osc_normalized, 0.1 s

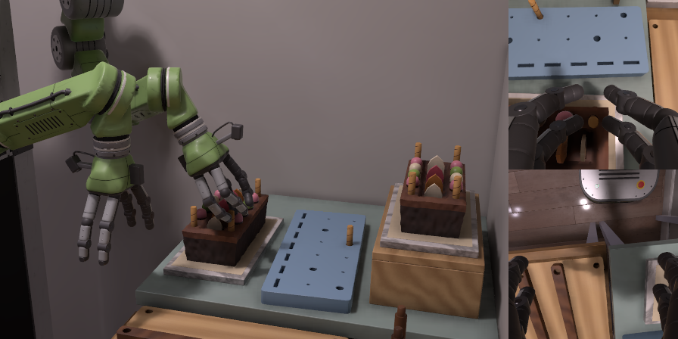R 337 -154 117, 0 0 -100, 0 100 0, 126, tips 18 -74 147, 18 74 147, -18 74 147, -18 -74 147. L 486 17 128, 53 4 -85, 8 -100 0, 19, tips 18 18 147, 18 -18 146, -18 -18 147, -18 18 146. Base. Camera 919 -1035 587, -34 89 -32, 93 36 0

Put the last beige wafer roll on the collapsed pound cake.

[0.000, 0.000, 0.000, 0.000, 0.000, 0.000, -1.00, 0.000, 0.000, 0.000, 0.000, 0.000, 0.000, 0.000, 0.000, 0.000, 0.000, 0.000, 0.000, 0.020, 0.009, 0.049, 0.000, 0.000, 0.000, 0.69, 0.000, 0.000, 0.000, 0.000, 0.001, 0.007, 0.000, 0.000, 0.000, 0.000, 0.000, 0.000, 0.000, 0.000, 0.000]
